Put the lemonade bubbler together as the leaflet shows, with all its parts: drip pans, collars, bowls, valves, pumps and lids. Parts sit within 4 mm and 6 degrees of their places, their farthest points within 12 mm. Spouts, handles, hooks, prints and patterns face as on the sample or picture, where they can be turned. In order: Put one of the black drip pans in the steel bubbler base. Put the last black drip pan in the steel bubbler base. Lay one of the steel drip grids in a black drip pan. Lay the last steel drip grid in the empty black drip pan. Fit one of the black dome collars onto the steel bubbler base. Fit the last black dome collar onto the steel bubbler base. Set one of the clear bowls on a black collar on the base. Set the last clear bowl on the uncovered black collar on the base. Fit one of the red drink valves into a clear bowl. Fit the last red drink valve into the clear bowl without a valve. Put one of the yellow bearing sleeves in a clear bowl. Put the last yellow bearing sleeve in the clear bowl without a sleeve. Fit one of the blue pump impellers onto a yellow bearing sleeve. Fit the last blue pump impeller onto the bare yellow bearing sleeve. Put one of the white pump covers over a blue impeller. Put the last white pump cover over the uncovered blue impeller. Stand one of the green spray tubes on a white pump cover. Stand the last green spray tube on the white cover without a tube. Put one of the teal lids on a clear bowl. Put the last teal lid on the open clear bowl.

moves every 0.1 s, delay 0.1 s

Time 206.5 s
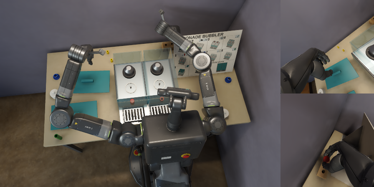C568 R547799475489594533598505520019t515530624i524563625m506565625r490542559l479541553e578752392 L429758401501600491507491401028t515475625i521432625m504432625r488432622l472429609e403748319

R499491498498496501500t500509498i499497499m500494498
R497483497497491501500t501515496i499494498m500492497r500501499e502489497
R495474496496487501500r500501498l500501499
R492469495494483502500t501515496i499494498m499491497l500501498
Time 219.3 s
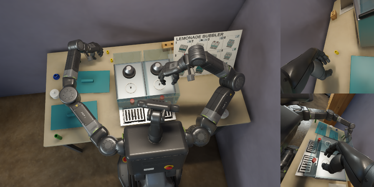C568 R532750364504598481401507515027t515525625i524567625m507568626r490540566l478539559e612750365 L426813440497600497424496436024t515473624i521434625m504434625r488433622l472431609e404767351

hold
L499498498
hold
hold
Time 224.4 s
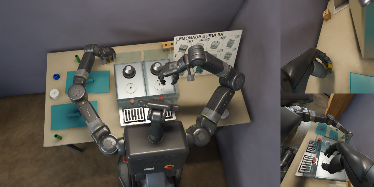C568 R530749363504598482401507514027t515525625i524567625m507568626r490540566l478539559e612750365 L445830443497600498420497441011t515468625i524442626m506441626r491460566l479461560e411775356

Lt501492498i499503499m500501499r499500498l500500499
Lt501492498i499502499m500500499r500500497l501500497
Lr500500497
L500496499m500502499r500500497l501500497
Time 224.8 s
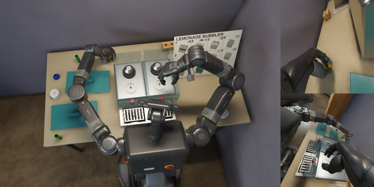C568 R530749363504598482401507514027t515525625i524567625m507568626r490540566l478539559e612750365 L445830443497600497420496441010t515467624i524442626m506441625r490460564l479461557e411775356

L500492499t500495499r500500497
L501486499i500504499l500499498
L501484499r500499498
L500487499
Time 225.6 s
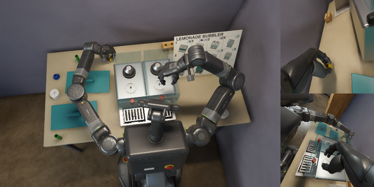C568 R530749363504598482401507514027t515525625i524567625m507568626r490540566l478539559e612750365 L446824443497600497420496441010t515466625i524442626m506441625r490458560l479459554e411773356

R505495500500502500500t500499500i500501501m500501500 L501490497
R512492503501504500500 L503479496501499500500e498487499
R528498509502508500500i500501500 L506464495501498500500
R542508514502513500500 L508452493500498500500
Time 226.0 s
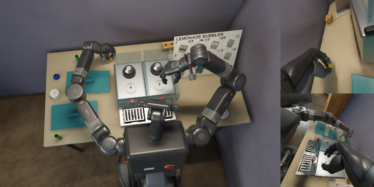C568 R536748365503598483402507520029t515525625i524568626m507568626r490540566l478539559e616750363 L446817442498600498420497439010t515466625i524442626m506441625r490458559l478459554e409768355

R551516517502516499500 L511445491500497500500
R552519518502517499500 L514443490500496500500e501472496
R550522518502516499500 L517446486499495500500e502468494
R547525517502515498500 L521448483499493500500t502494498i499504498r500500499
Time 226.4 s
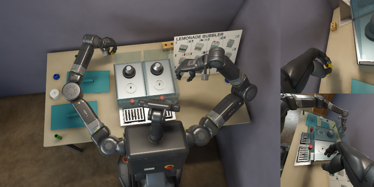C568 R560758373500599485411507546029t515525625i524569625m507569626r490540566l478539559e632760350 L453791437498600497425497434010t515466625i524442626m506441625r490458559l478459554e409756352

R545528516501514498500 L523450481500493500500
R544530516501514498500 L523451481500493500500
R544532516502515498500 L523450480500492500500
R543532515502515498500 L523450480500492500500e509471493
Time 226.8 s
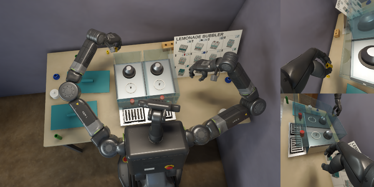C568 R579771380499599487423508564029t515525625i524569625m507569626r490540566l478539559e643768333 L463771429498600498433497426010t516466624i524442625m506441625r490459559l479459554e410744349

R543531515501514498500 L525452479500492499500e512469493
R543531515501514498500 L527454478500492499500
R543531516502514498500 L530461475500490500500
R543530516502514498500 L535470471500489500500
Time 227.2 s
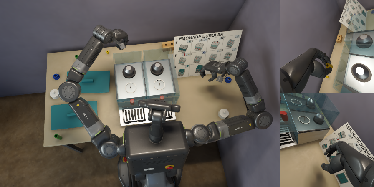C568 R598785387499599488438509578029t515525625i524569625m507569626r490540566l478539559e648771317 L475753419498600497443497418010t516466624i524442625m506441625r490459559l479459554e414732345

R543531516502514497500 L540482467500487500500
R543531515502515497500 L543493465499486499500e514475489
R543531515502515498500 L545499464499486499500
R544531516502514498500 L545500464500486499500
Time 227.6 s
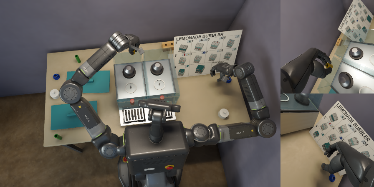C568 R614797393499599490454509588029t515525625i524569625m507569626r490540566l478539559e649771307 L491751406499600497458497409010t516466624i524442625m506441625r490459559l479459554e420722340

R544532516501514498500 L544501464500485500500
R542531516501514498500e500503496 L542505465500486500500e527486501
R542530516502515498500 L539517468500487499500e523498511
R542529516502515498500 L535530472500489499500e522501513
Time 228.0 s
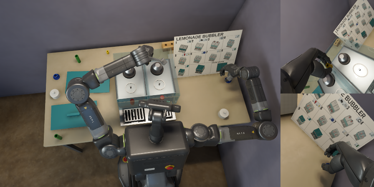C568 R635813400500600492476508597029t515525625i524569625m507569626r490540566l478539559e650771305 L511756390500600497479497402010t516466624i524442625m506441625r490459559l479459554e430716340

R537527514502513498500 L530538475500490499500e524497509
R530524511501510498500 L527542476500491499500e526501512
R518517506501506499500 L522539480500492500500e523508517
R506512502 L518534485500494500500
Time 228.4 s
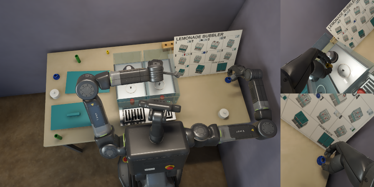C568 R647822404500600492489508599029t515525625i524569625m507569626r490540566l478539559e649771306 L522773381500600497491497400010t516467624i524442625m506441625r490459559l479459554e439717345

R500505500 L510523491500496499500
L504514495
L500506497
hold
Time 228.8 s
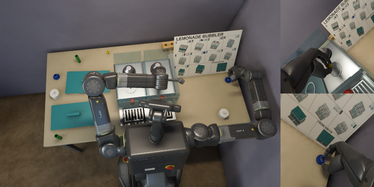C568 R647823404500600493489507599029t515525625i524569625m507569626r490540566l478539559e649771306 L524779379501600497494497400010t516467624i524442625m506441625r490459559l479459554e443718347

hold
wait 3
R498498499
R497498499
L498499499
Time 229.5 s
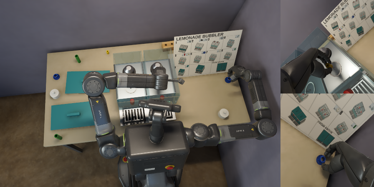C568 R646823404500600493488507599029t515525625i524569625m507569626r490540566l478539559e649771306 L524779380501600497494497400010t516467624i524442625m506441625r490459559l479459554e443718347

hold
R499498499
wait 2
L499504499
L498509499
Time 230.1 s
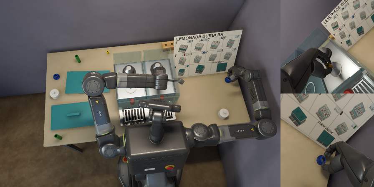C568 R646823404500600493488507599029t515525625i524569625m507569626r490540566l478539559e649771306 L524779380501600497494497400010t516467624i524442625m506441625r490459559l479459554e443719348

L498510498
L499509499
L499511499
L499513499
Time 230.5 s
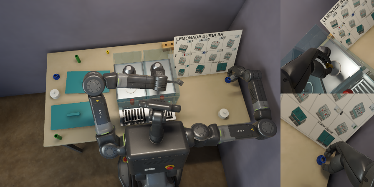C568 R646823404500600493488507599029t515525625i524569625m507569626r490540566l478539559e649771306 L524784380501600497494497400010t516467624i524442625m506441625r490459559l479459554e443720349

L499513499
L500511499e504501502
L499507499
hold
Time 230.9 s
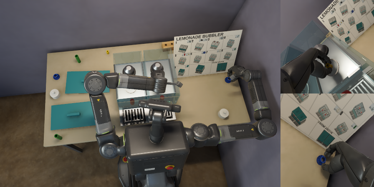C568 R646823404500600493488507599029t515525625i524569625m507569626r490540566l478539559e649771306 L524789380501600497494497400010t516467624i524442625m506441625r490459559l479459554e444721350

hold
L499498499t501496499i499503499m500502499
Lt500499500i500501500m500501500
Lt500501500i500499500m500499500
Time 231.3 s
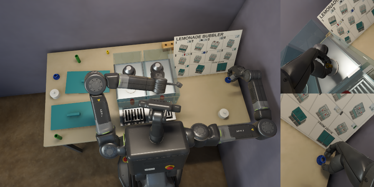C568 R646823404500600493488507599029t515525625i524569625m507569626r490540566l478539559e649771306 L524789380501600497494497400010t516467624i524442625m506441625r490459559l479459554e444721350

Lt500501500i500499500m500498500
Lt500502500i500498500m500498500
Lt500502500i500497500m500497500
Lt500502500
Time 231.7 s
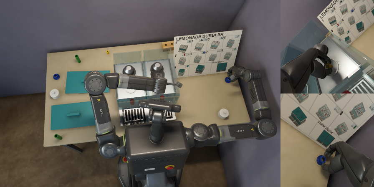C568 R646823404500600493488507599029t515525625i524569625m507569626r490540566l478539559e649771306 L524789380501600497494497400015t515469625i524440625m506439625r490459559l479459554e444721350

Lt500501500i500497500m500498500r500500502l500500502
Lr500500503l500500503
L499494499i499498500m500499500r500500504
L499486499
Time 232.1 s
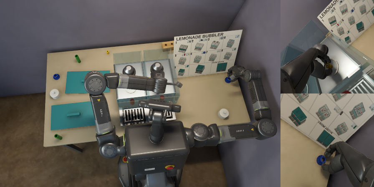C568 R646823405500600493488507599029t515525625i524569625m507569626r490540566l478539559e649771306 L524788380501600497494497400018t515470625i524437625m506437625r490459562l478459556e444721350

L497473501t500499500r500500502l500500502
L492459505r500500502
L486451511500499500500
L480450516l500501501e487492488
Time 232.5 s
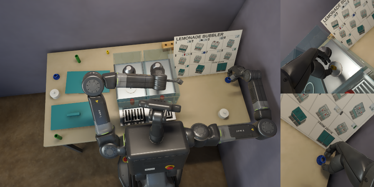C568 R646823404500600493488507599029t515525625i524569625m507569626r490540566l478539559e649771306 L521773382501600497494497400018t515470625i524436625m506436625r490459565l478459558e440718346

L475453520500498500500r500501501e486494489
L471457524e486497491
L467466528500498500500r500501501l501501501
L462478533500498500500
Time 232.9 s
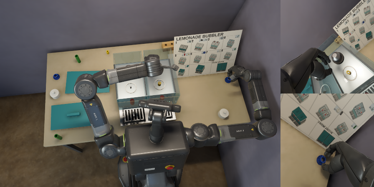C568 R646823404500600493488507599029t515525625i524569625m507569626r490540566l478539559e649771306 L511757391501600497496497400018t515470625i523436625m506436625r490460566l478460559e433717342

L458488536500498500500
L457495537500497501500
L456498537e487511503
L457500537501497500500e488511503
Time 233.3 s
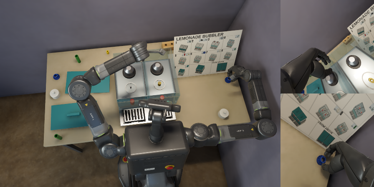C568 R646823405500600493488507599029t515525625i524569625m507569626r490540566l478539559e649771306 L495753407501600496500496400018t515470625i523436625m506436625r490460566l479461560e426722344

L457504536501497500500e489513505
L458509536e491515508
L461518533500498500500e491517509
L466530529500498500500e491518509
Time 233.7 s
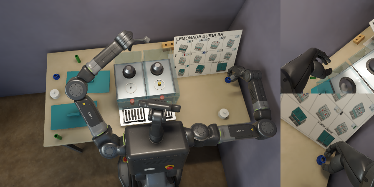C568 R646823404500600493488507599029t515525625i524569625m507569626r490540566l478539559e649771306 L475757425501600497503496400018t515470625i523436625m506436625r490460566l479461560e421728347

L471540524500498501500e489523509
L473543522501498501500e489524509
L474544522501498500500e491522508
L473544522
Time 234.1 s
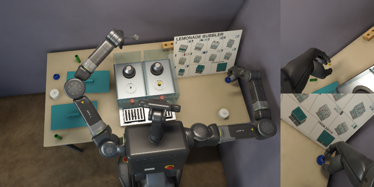C568 R646823405500600493488507599029t515525625i524569625m507569626r490540566l478539559e649771306 L464775436501600496506496400018t515470625i524436625m506436625r490460566l479461560e417737350

L473545521500499500500
L474544522500498500500
L474545522
L474544522501498500500
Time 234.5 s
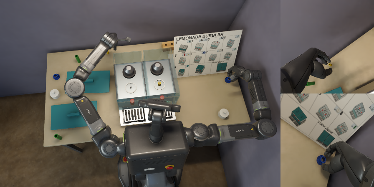C568 R646823404500600493488507599029t515525625i524569625m507569626r490540566l478539559e649771306 L454792444501600496508496400018t515470625i524436625m506436625r490460566l479461560e415749354

L474544521e503524510
L474544522501499500500
L475542520501498501500
L479537517
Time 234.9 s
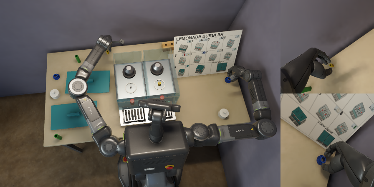C568 R646823405500600493488507599029t515525625i524569625m507569626r490540566l478539559e649771306 L443814455500600496510496401018t515470625i524436625m506436625r490460566l479461560e417760358

L485528512
L492518505
L498509501
hold
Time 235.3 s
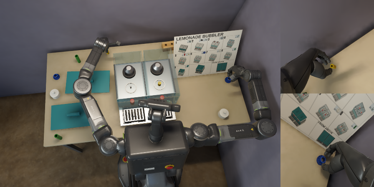C568 R646823404500600493488507599029t515525625i524569625m507569626r490540566l478539559e649771306 L439823459500600497511497401018t515470625i524436625m506436625r490460566l479461560e419766360

hold
hold
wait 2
L499506499t500503500i500498500m500497500
L499514499
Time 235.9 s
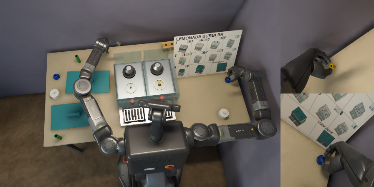C568 R646823404500600493488507599029t515525625i524569625m507569626r490540566l478539559e649771306 L439825459500600497511497401021t515471625i523435625m506435625r490460566l479461560e419766360

L500517499i500498500m500498500
R499498500 L500514499t500498500i500503500m500503500
L499508499t500495499i500502500m500502500r500500499l500500499e504502502
L499504498t500497500m500502500r500499500l501500500
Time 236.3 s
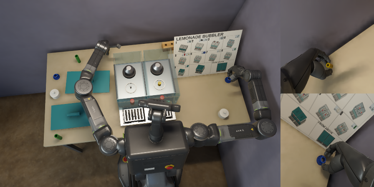C568 R646823405500600493488507599029t515525625i524569625m507569626r490540566l478539559e649771306 L439830459500600497511497401018t515469624i524436625m506436625r490460566l479461559e419769361

Lt500497500i500501500
Lt500495499i500503499m500503499r500500498l500500498
Lt500501500i500501500m500501500r500501500l499500500
Lt500497500i500504500m500504500r500500501l500500501
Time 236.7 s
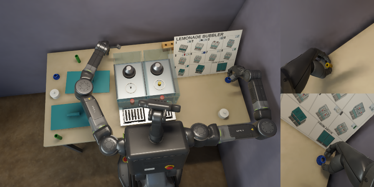C568 R646823405500600493488507599029t515525625i524569625m507569626r490540566l478539559e649771306 L439831459500600497511497401014t515467624i524438625m506437625r490460565l478461558e419769361

Lt500502500m500504500
Li500505500m500505500
Lt500498500i500501500m500500499
Lt501492498i500501499m500500499r500500498l500500498
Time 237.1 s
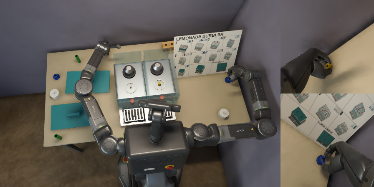C568 R646823405500600493488507599029t515525625i524569625m507569626r490540566l478539559e649771306 L439830459500600497511497401013t515469624i524442626m506441625r490460566l479461560e419769361

Lr500500497
L500497499i499502499m500502499r500500497l501500497
L500493499t500497500m500502500r500500497
L500488499r500500497l500500498
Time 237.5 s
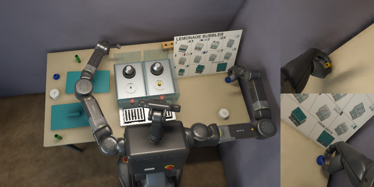C568 R646823405500600493488507599029t515525625i524569625m507569626r490540566l478539559e649771306 L439830459500600497511497401011t515466624i524440625m506439625r490460563l479461557e419768361

L499485499r500499498l500499498
L499486499t500496499
L499491499
L499495499
